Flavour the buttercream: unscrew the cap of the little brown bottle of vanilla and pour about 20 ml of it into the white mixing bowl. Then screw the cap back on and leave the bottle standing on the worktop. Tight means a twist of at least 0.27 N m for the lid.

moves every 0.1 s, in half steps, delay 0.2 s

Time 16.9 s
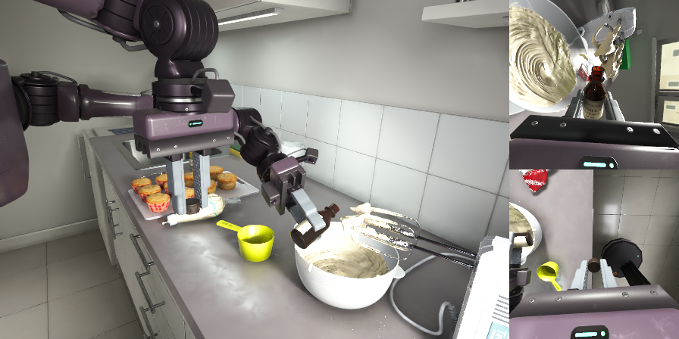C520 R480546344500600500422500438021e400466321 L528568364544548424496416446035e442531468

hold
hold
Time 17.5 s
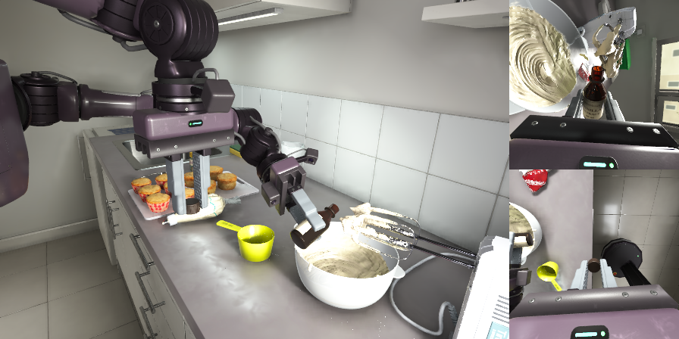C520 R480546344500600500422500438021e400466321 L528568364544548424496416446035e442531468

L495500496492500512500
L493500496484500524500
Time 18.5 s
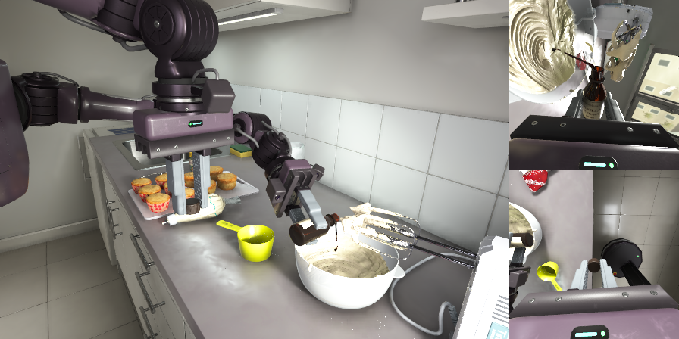C520 R480546344500600500422500438021e400466321 L528568363530541414523409465035e442535466

L496494499496500507500
L496496499496500505500
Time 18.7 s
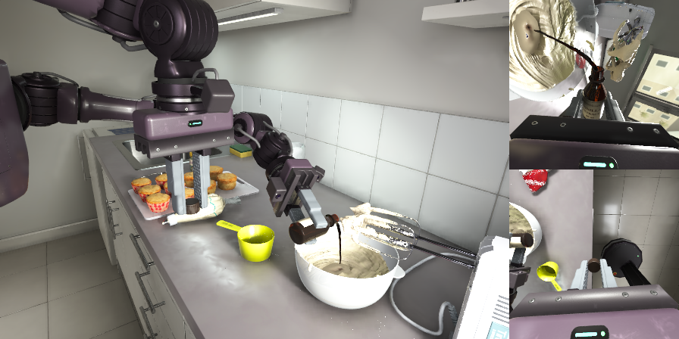C520 R480546344500600500422500438021e400466321 L528567363529540413526409467035e443535466

hold
hold
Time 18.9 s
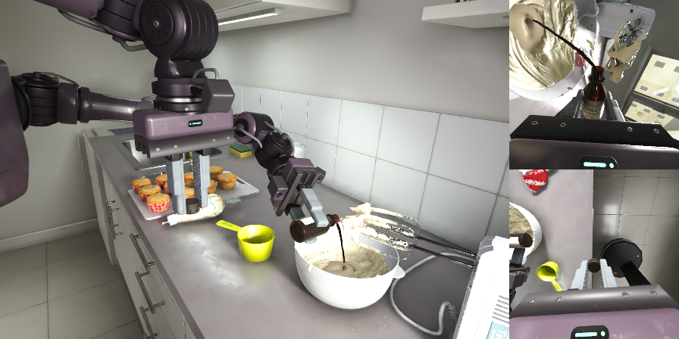C520 R480546344500600500422500438021e400466321 L528567363528539412529410469035e443535466

hold
hold
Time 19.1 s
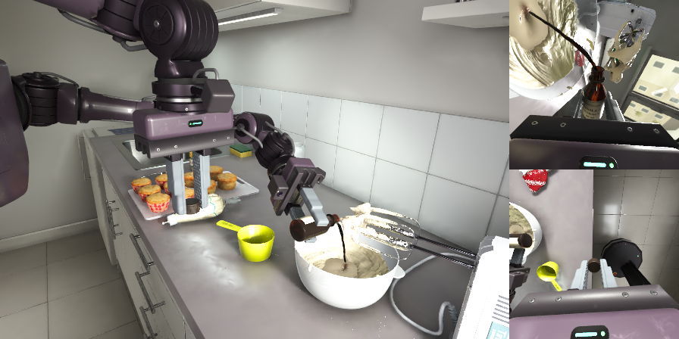C520 R480546344500600500422500438021e400466321 L528567363527539412529409469035e443536465

hold
hold
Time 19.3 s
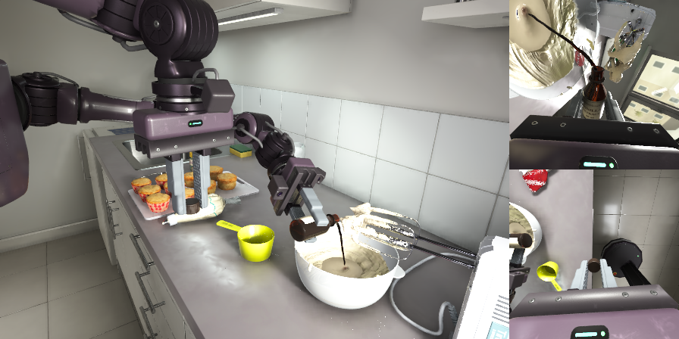C520 R480546344500600500422500438021e400466321 L528567363527539412529409469035e443536465

hold
hold
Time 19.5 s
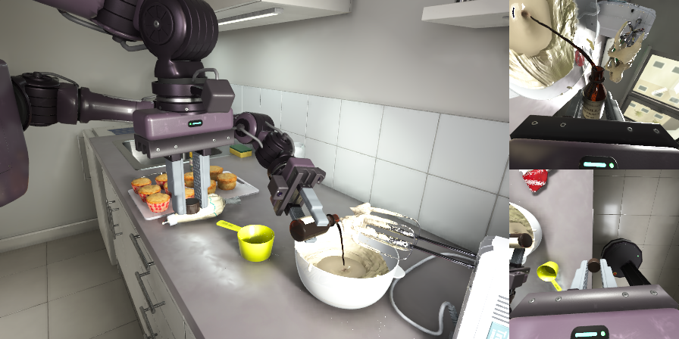C520 R480546344500600500422500438021e400466321 L528567363527539412529409469035e443536465

hold
hold
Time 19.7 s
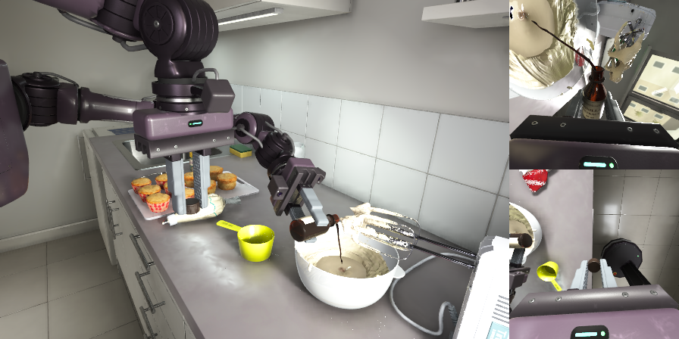C520 R480546344500600500422500438021e400466321 L528567363527539412529409469035e443536465

L497500497507500492500
L497504497512500483500
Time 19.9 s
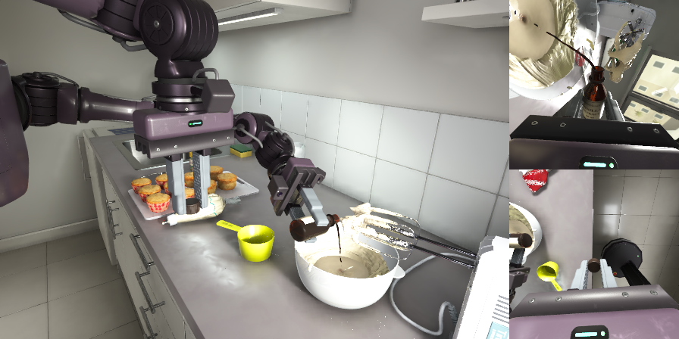C520 R480546344500600500422500438021e400466321 L528567363527539412529409469035e443536465

L496506499516500478500
L496504501520500473500
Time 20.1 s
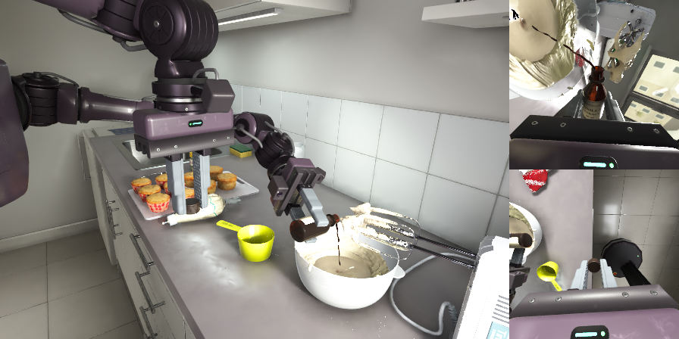C520 R480546344500600500422500438021e400466321 L528567363529540413525409466035e442535466

L497498501520500471500
L500496500520500473500
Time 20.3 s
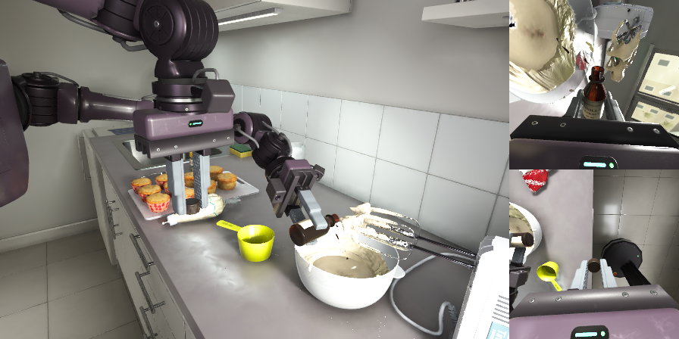C520 R480546344500600500422500438021e400466321 L528568363533543416517410460035e442534467

L496496499515500480500
L491496497509500486500
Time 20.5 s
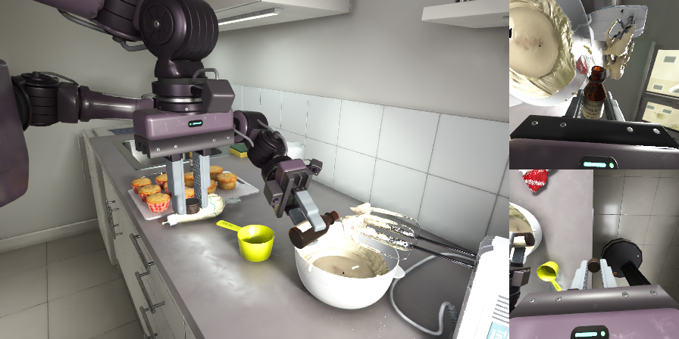C520 R480546344500600500422500438021e400466321 L528568363538546419507412454035e442532468

L483496494508504482500e498492506
L475496492512504477500
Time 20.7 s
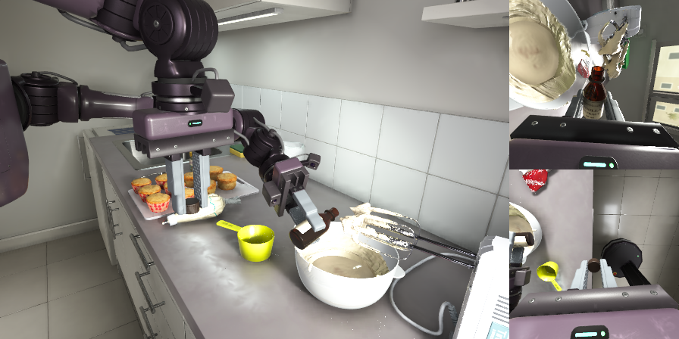C520 R480546344500600500422500438021e400466321 L528568363541547422501414449035e442532468

L469496492516504472500
L463496490516506470500
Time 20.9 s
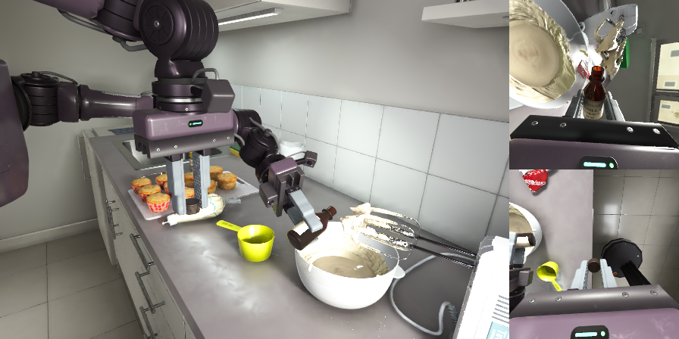C520 R480546344500600500422500438021e400466321 L526568363543547423494416446035e441531470

L460496487517506468500
L456498485517506468500
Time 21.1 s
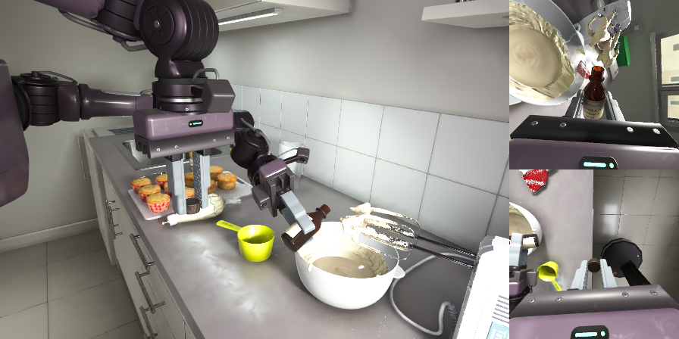C520 R480546344500600500422500438021e400466321 L523568362547546425484421441035e440530472

L456496485517506468500
L458496486517506468500
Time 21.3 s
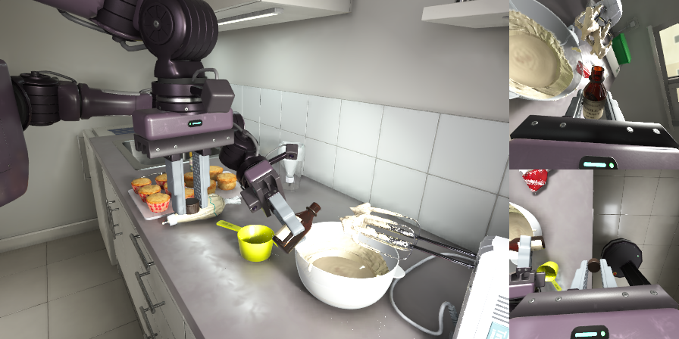C520 R480546344500600500422500438021e400466321 L518568360551545427473427437035e439530474

L456496485519504468500
L456498487518504470500
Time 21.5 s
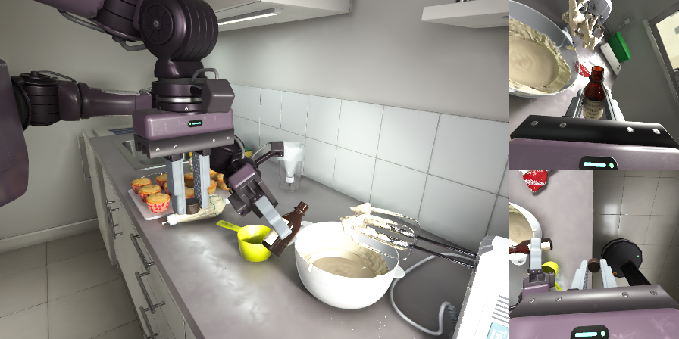C520 R480546344500600500422500438021e400466321 L514567359555543428463436433035e438530475

L456496485517506468500
L456496485517506468500
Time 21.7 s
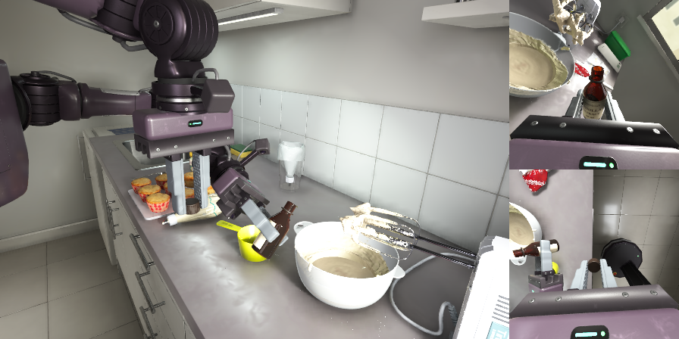C520 R480546344500600500422500438021e400466321 L509567358559542431455446429035e438530476

L456500485517506468500
L454506485517506468500e503500497
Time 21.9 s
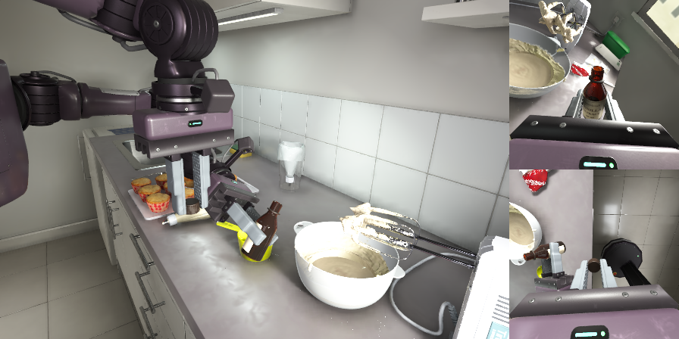C520 R480546344500600500422500438021e400466321 L505567356562539432447456427035e437530476

L453514484517504468500
R498500499 L453520484516504470500
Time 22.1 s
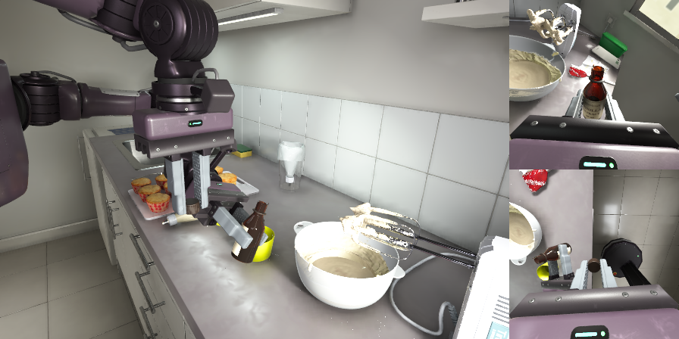C520 R480546344500600500422500438021e400466322 L500568355565536433441468426035e437530476

R501504511 L454524485516506472500
R507512523 L460522487515506473500
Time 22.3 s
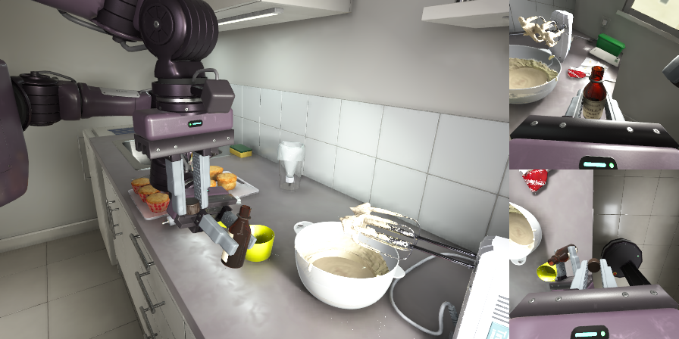C520 R480546344500600500422500438021e401466322 L495569353568532434437480425035e438531475

R513524538 L472516491511504480500
R513534542 L481510494506502487500
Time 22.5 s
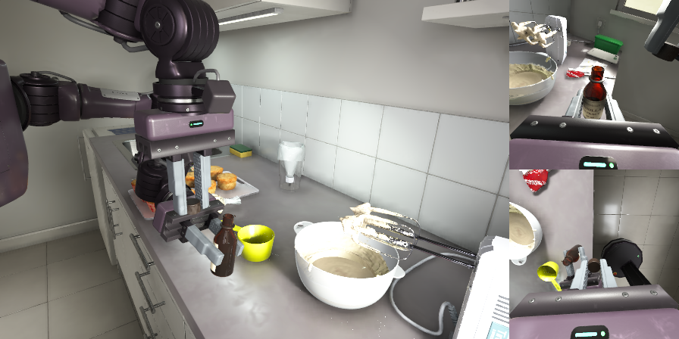C520 R481547346500600500422500438021e402467323 L491572352570529434434492426035e438533474

R509538530 L490504499
R504534514 L494500498
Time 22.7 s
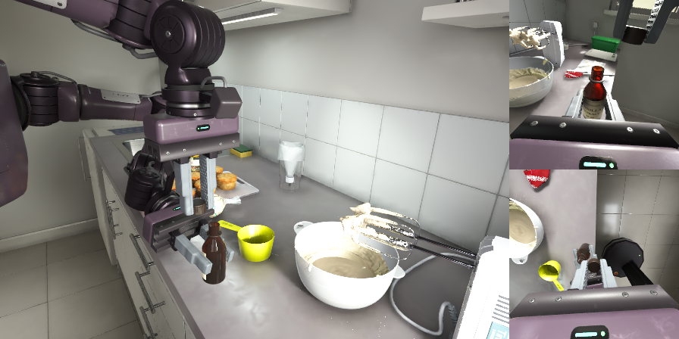C520 R483550351500600500422500438021e405470326 L488574351571526435432499426035e439534473

R499524504
R496514499
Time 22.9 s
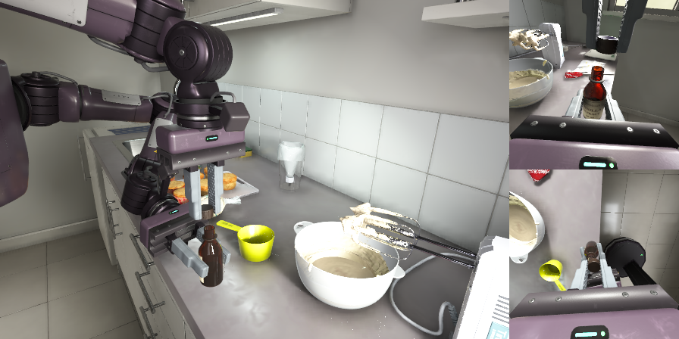C520 R484555354500600500422500438021e407472327 L488574352571526435432500426035e439535473

hold
hold
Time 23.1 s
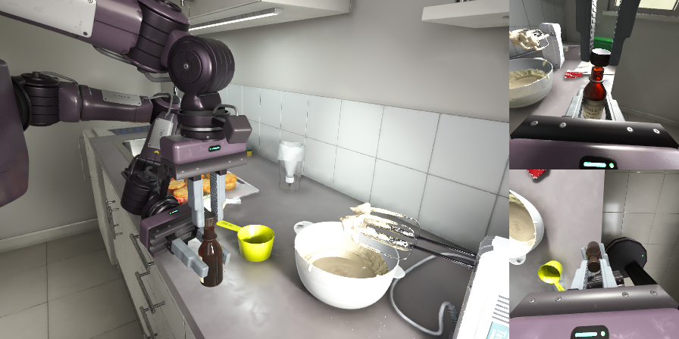C520 R484557354500600500422500438021e407473326 L487575351571526435432500426035e439535473

hold
hold
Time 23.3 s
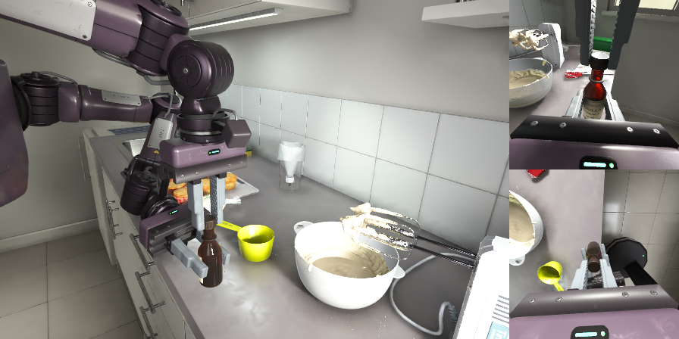C520 R484558354500600500422500438021e407473326 L487574351571526435432500426035e439535473

hold
hold
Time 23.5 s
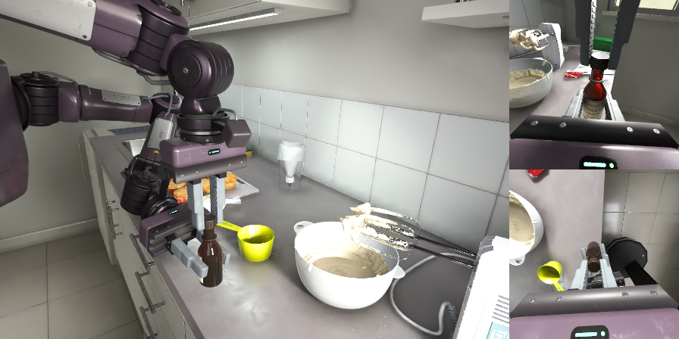C520 R484558354500600500422500438021e407473326 L487574351571526435432500426035e439535473

hold
R499500497
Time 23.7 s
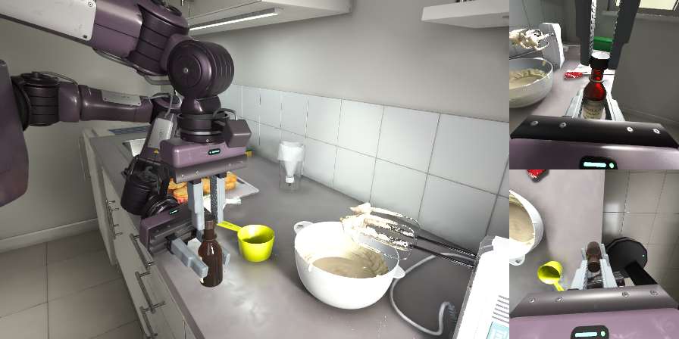C520 R484558354500600500422500438021e407473326 L487574351571526435432500426035e439535473

R501504498
R498508499
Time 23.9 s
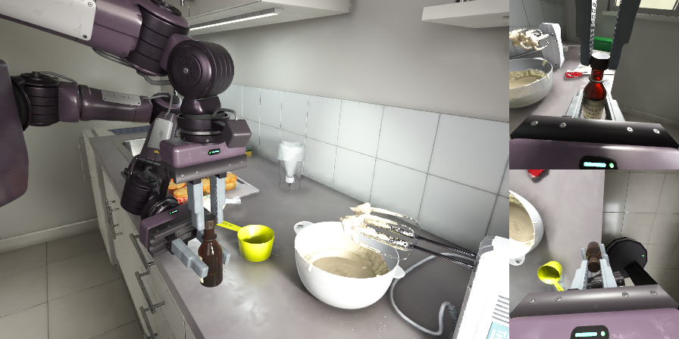C520 R484558354500600500422500438021e407473326 L487574351571526435432500426035e439535473

R496510499
R496508499
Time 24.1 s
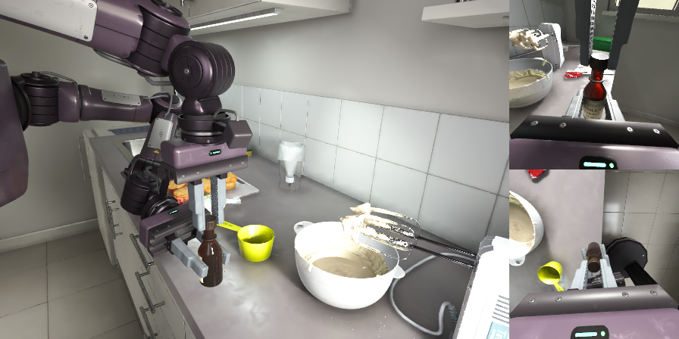C520 R485558354500600500422500438021e408473327 L487574351571526435432500426035e439535473

hold
hold
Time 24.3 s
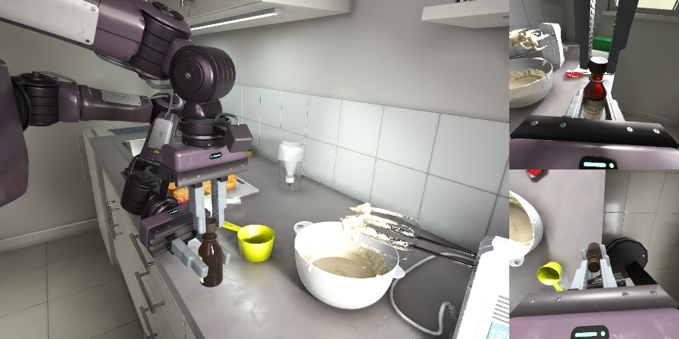C520 R485560354500600500422500438021e408474326 L487574351571526435432500426035e439535473

hold
R497500497
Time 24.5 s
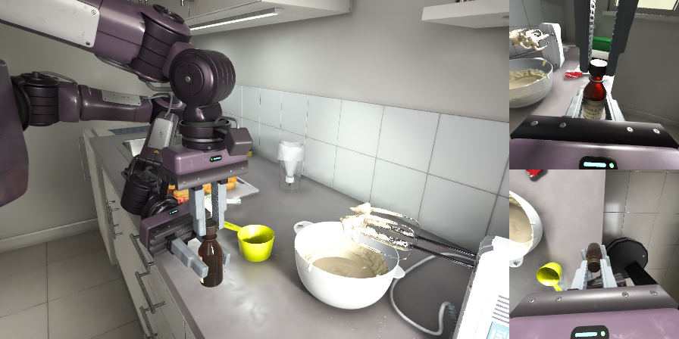C520 R485560354500600500422500438021e408474326 L487574351571526435432500426035e439535473

R497502497500506500500
R496502499500542500500
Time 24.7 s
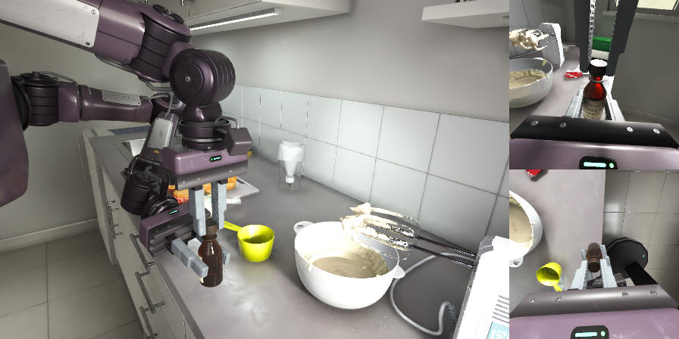C520 R485560354500600500422500438021e408474326 L487574351571526435432500426035e439535473

R498500499501582498500
R499500497501600498500
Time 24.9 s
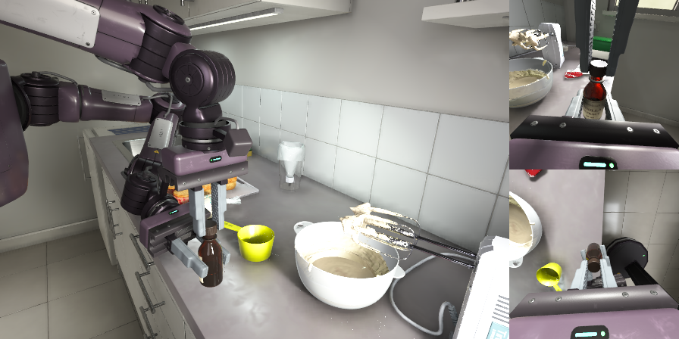C520 R485560354499600500418500442021e409474326 L487574351571526435432500426035e439535473

R497500497500602500500
R497500497498602499500e524532491
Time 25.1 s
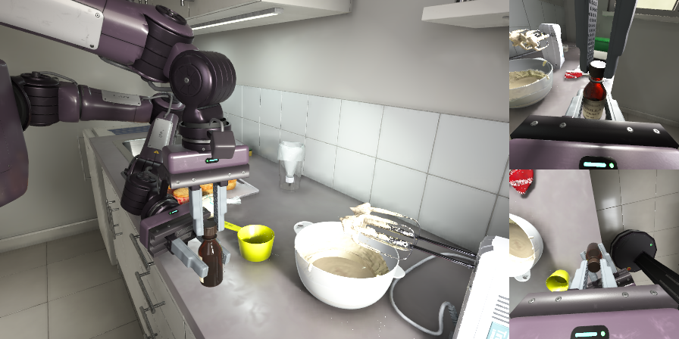C520 R485560354500600500403500474021e410476324 L488574351571525435432500426035e439535473

R496500499498602499500
R497500497500602500500
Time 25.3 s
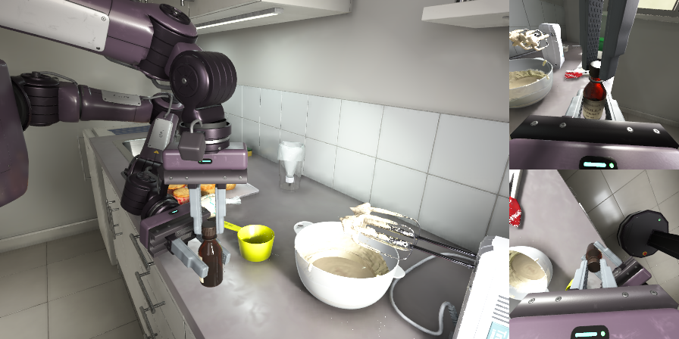C520 R485560354500600500401500513021e413479323 L487574351571526435432500426035e439535473

R497500497500602500500e513520500
R497500497498602499500e504510506
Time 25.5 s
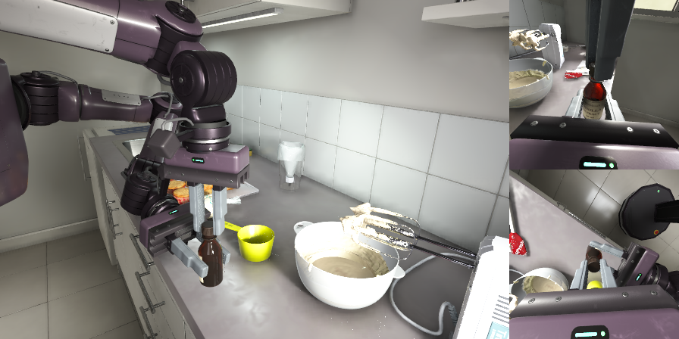C520 R485560354500600500413500550021e415482321 L487574351571525434432500426035e439534473

R494500498498602499500e503506509
R494500498498600499500e503504509
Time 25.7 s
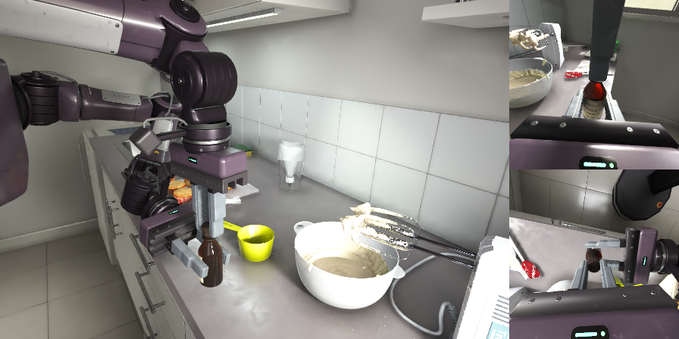C520 R485560354500600501439499579021e415483321 L488574351571526435432500426035e439534473

R496500499498600499500e503506509
R496500499497602501500e502506513
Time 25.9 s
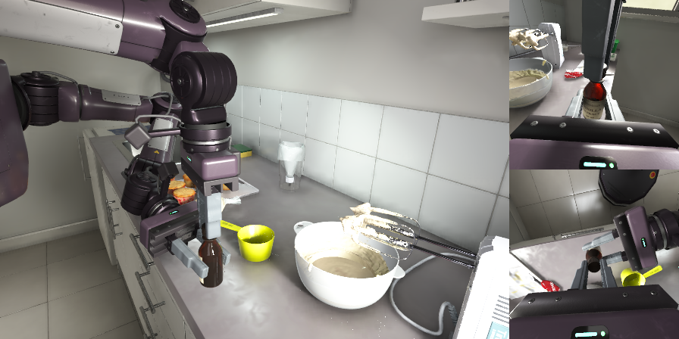C520 R485561354500600501473499596021e415483321 L487575351571526434432500426035e439535473

R496500499499602502500e501504511
R496500499500602500500e504504508 L496496499503500497500
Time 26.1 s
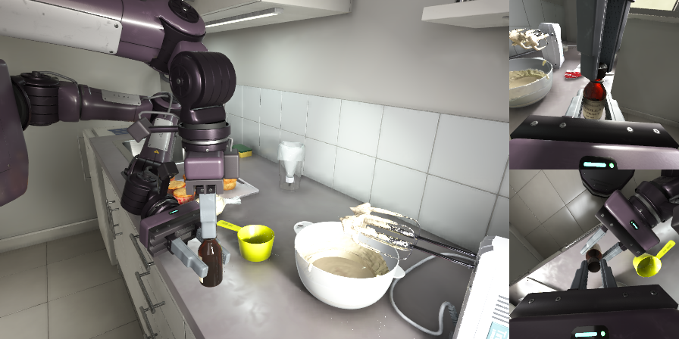C520 R485561354500600500511500599021e415483321 L487574351571526434432499426035e439535473

R494500498499602502500e504508508
R494500498499602502500e503508509
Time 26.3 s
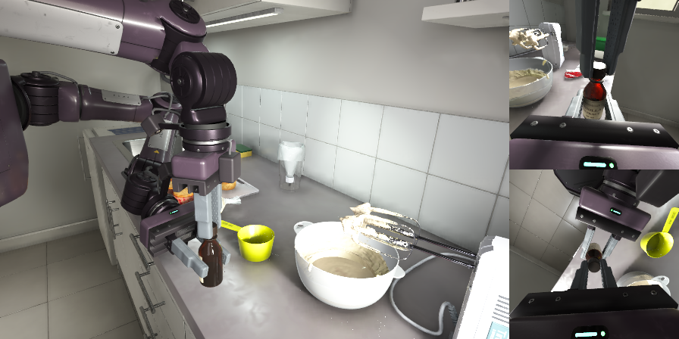C520 R485561354500600500547500588021e415482321 L488575351571526435432499426035e439534473

R494500498497602501500e503508511 L497498497
R496500499499602502500e501506509
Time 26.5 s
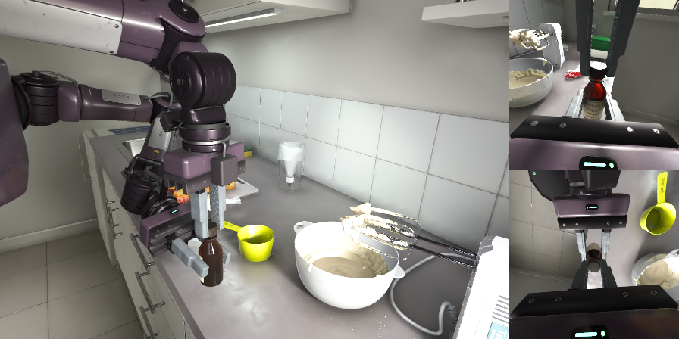C520 R485561354500600500577499564021e415483321 L487574351571526435432500426035e439534473

R496500499499602502500e501504511 L496498499501500498500
R496500499499602502500e501506511
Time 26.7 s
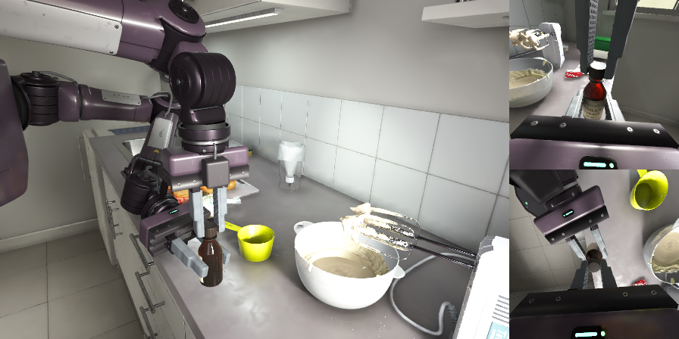C520 R485561354501600500595499530021e415483321 L488574351571526435432500426035e439534473

R496500499500602500500e504510506
R496500499500602500500e504508506
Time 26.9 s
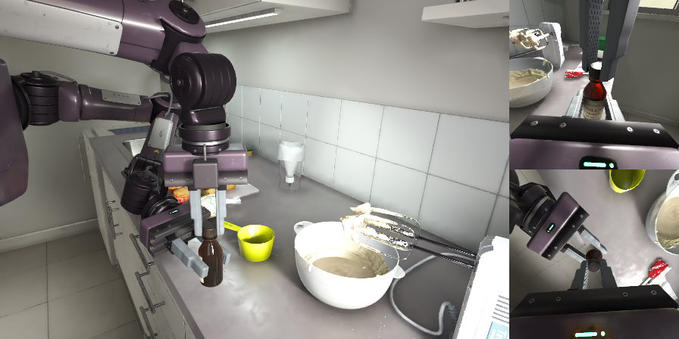C520 R485561354500600500600500491021e415482321 L488574351571526435432500426035e439534473

R496500499500600500500e504508508
R496500499500582500500e503508505
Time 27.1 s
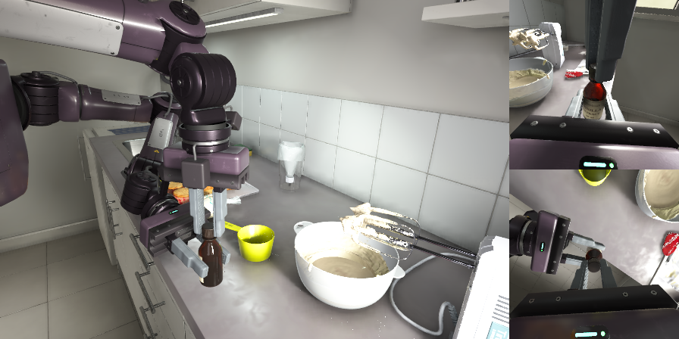C520 R485561354500600499589499454021e415483321 L488574351571526435432500426035e439534473

R496500499502562501500e503504505
R498498499502538501500
